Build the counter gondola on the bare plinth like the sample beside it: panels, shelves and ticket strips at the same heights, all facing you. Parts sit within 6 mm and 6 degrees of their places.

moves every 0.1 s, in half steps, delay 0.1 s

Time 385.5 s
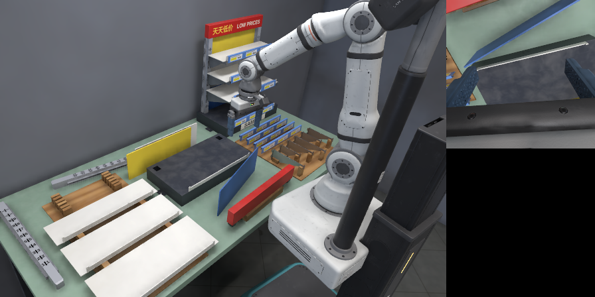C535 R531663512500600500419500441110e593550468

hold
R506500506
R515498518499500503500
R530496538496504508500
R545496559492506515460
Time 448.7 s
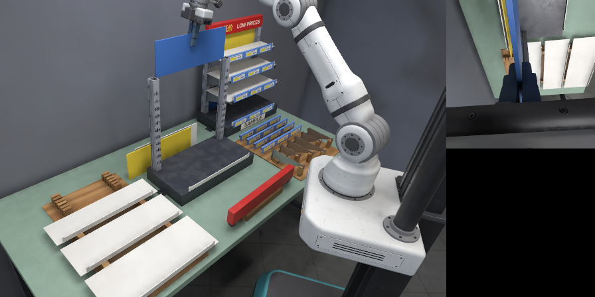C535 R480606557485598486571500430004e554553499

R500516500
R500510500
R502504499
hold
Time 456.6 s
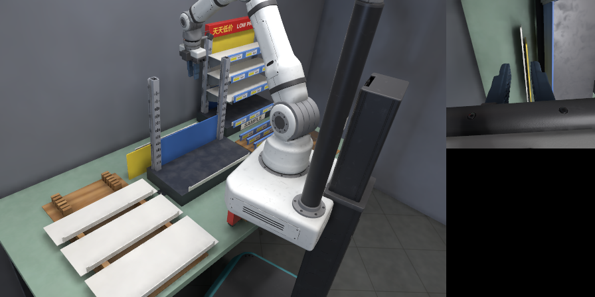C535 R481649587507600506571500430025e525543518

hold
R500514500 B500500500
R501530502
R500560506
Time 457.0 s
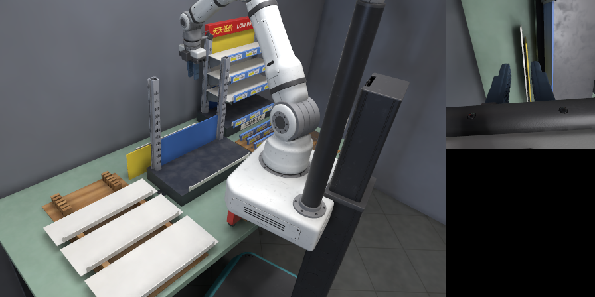C535 R481650587506600506571500430025e524544519

R502582506
R506600504
R503612508
R504618507
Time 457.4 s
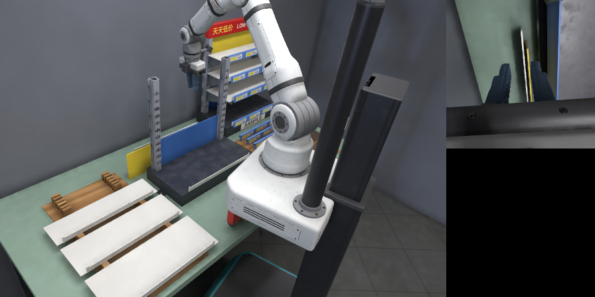C535 R482667588507600506571499430025e520552526

R506616504
R506606500
R506594500
R506570498
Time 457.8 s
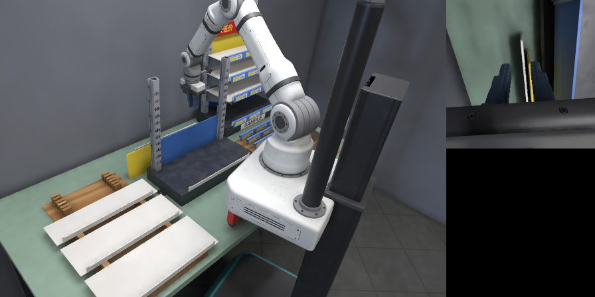C535 R483690588507600506571499430025e515563535

R504546499
R501522497
R500506500
hold
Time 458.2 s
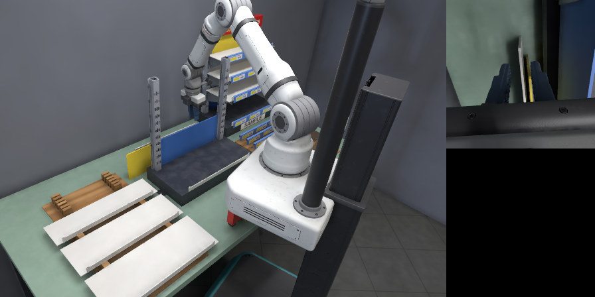C535 R483699588506600506571500430025e513567537

hold
hold
R500508500
R500518500
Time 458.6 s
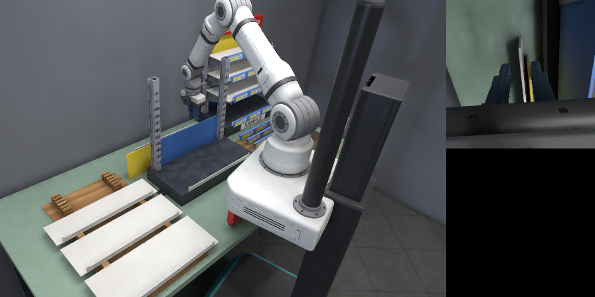C535 R483699588506600506571500430025e513567537

R502532499
R501542502
R501548502
R501550502
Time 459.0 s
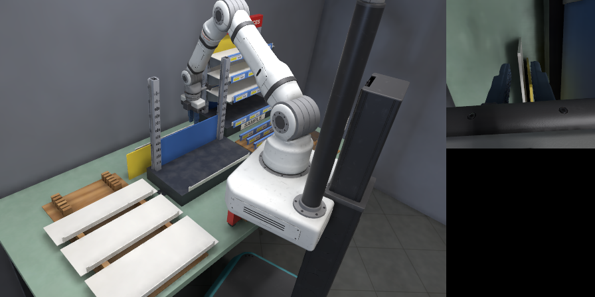C535 R484707588506600506571500430025e511573540

R502546499
R502540499
R500528500
R500518500500500500475
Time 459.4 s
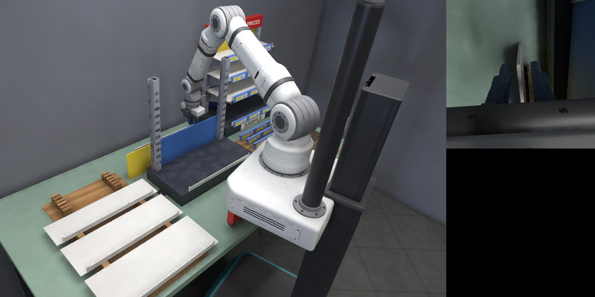C535 R484715588507600506571499430025e510579542

R500508500
hold
R500500500
hold
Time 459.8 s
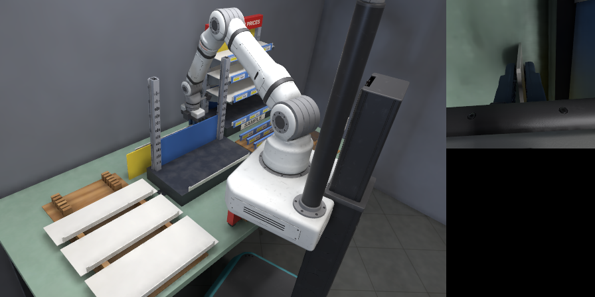C535 R484716588507600506571500430004e510580543

hold
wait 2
R496500501
R493500504500502500500
R489498510
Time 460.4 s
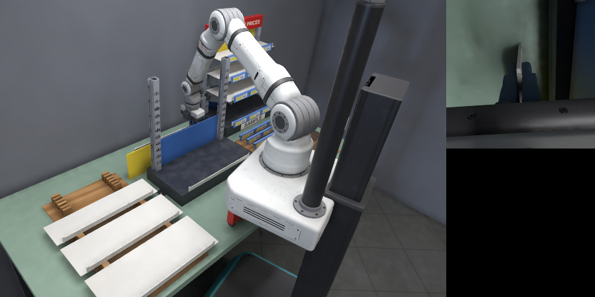C535 R483716589507600506571499430004e509580543

R484498516
R479498520
R479500520
R482500517
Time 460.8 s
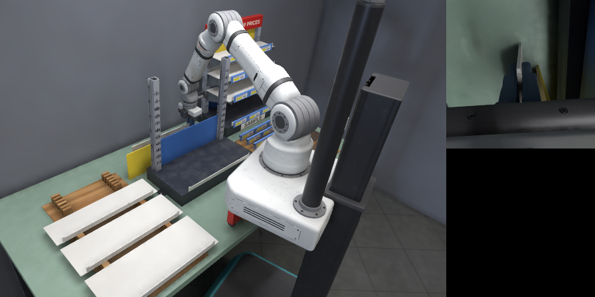C535 R479716592507600506571499429004e508583543

R487500513501500502514
hold
hold
R500500500
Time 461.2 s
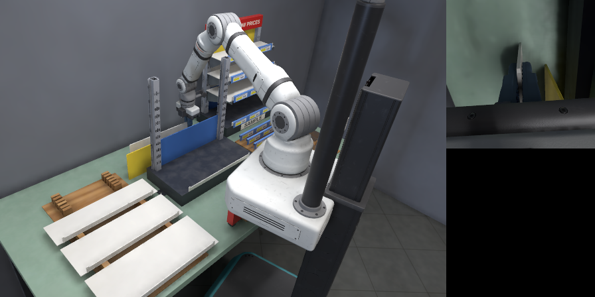C535 R478717594506600506571500429013e508584544

hold
hold
hold
hold
